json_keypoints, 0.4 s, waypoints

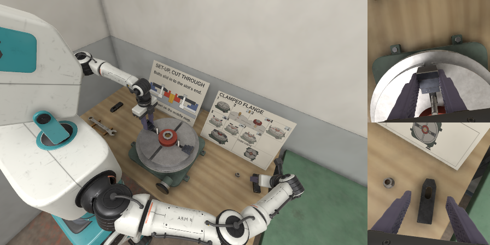R 567 -578 55, 36 20 -91, 48 -88 0, 68. L 417 43 140, 1 0 -100, 100 8 1, 36. Base. Camera 59 -430 862, 53 36 -77, 61 -79 6
{"right": {"points": [523.1, -601.4, 164.1, 545.3, -538.8, 54.8, 587.8, -616.3, 54.8]}, "left": {"points": [416.6, 42.5, 260.4, 445.0, 45.1, 140.6, 389.3, 40.3, 140.3]}, "base": [0.0, 0.0, 0.000]}

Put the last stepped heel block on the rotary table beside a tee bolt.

{"right": {"points": [522.9, -601.5, 164.1, 545.2, -539.0, 54.8, 587.6, -616.5, 54.8]}, "left": {"points": [418.4, 41.3, 248.5, 428.4, 43.7, 128.5, 408.4, 41.9, 128.5]}, "base": [-0.2, 0.0, 0.000]}
